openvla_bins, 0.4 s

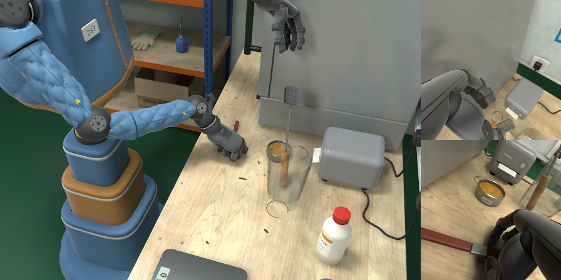R 67 47 1332, 3 62 78, 91 31 -29, 5, tips 17 30 107, 25 58 109, 6 44 70, -13 40 62. L 199 -239 1049, 15 97 20, -70 25 -67, 45, tips 17 -16 123, 26 -78 125, 6 -78 125, -15 -78 121. Camera 1834, 0 -74 -68

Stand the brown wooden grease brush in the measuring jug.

128 121 121 128 128 126 0 128 128 128 128 127 128 128 128 125 128 128 125 128 128 128 128 128 128 120 128 128 128 128 128 128 128 128 128 128 128 128
